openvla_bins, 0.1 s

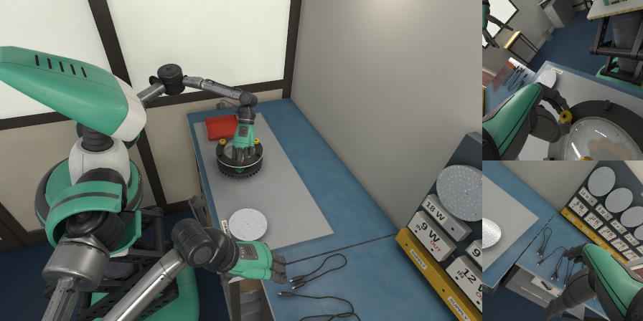R 22 245 606, 1 74 67, 96 -19 19, 96, tips 15 -12 123, 21 106 124, 4 106 125, -13 107 122, -28 104 102. L -7 -7 1057, 1 73 68, 20 -67 72, 18, tips 14 -31 124, 24 -64 125, 7 -65 126, -10 -40 64, -22 -39 58. Base. Camera 1605, -1 -74 -67

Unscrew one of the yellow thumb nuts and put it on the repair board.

128 128 128 128 128 128 255 128 128 128 128 128 128 128 128 128 128 128 128 128 128 128 127 128 128 127 97 100 7 128 128 128 128 128 128 128 128 128 128 128 127 128 128 128 128 128 128
